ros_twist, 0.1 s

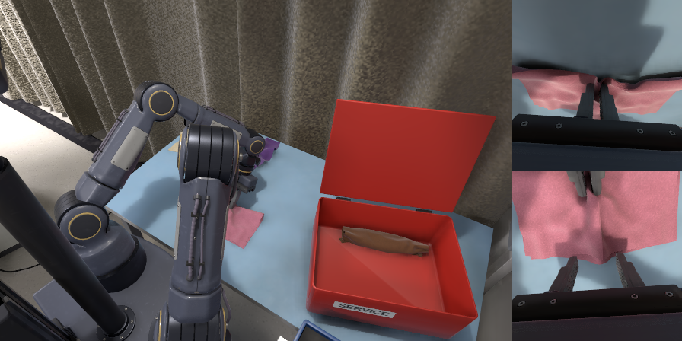R 335 64 49, 0 0 -100, 2 -100 0, 55. L 434 66 19, -50 -1 -87, 2 -100 0, 8. Base. Camera -23 -434 868, 53 45 -72, 65 -76 0

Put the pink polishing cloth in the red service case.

right_twist: {linear: {x: 0.014, y: -0.004, z: -0.030}, angular: {x: 0.00, y: 0.00, z: 0.00}}
right_gripper: {position: 0.055}
left_twist: {linear: {x: 0.000, y: 0.000, z: 0.000}, angular: {x: 0.00, y: 0.00, z: 0.00}}
left_gripper: {position: 0.006}
cmd_vel: {linear: {x: 0.000, y: 0.000}, angular: {z: 0.00}}
